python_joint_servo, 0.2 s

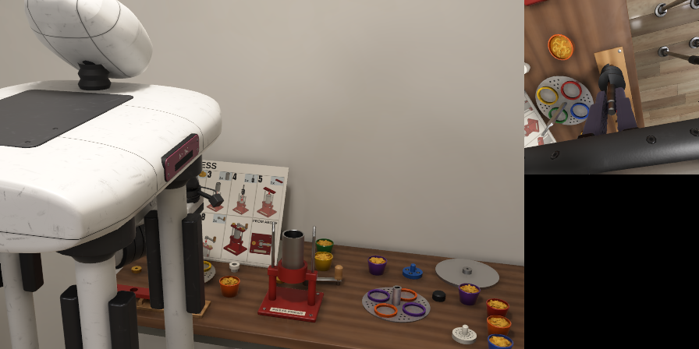R joints -67 95 83 135 81 91 23, 579 -7 185, 0 -1 -100, -100 2 0, 13. Torso joints 679. Base. Camera -791 -505 874, 92 21 -33, 23 -97 1
arm.servo_j([-1.165, 1.661, 1.451, 2.350, 1.421, 1.587, 0.394])
arm.gripper.move(0.013)
torso.move(0.679)
base.move(0.000, 0.000, 0.000)

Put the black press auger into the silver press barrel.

arm.servo_j([-1.130, 1.727, 1.298, 2.296, 1.271, 1.661, 0.385])
arm.gripper.move(0.000)
torso.move(0.681)
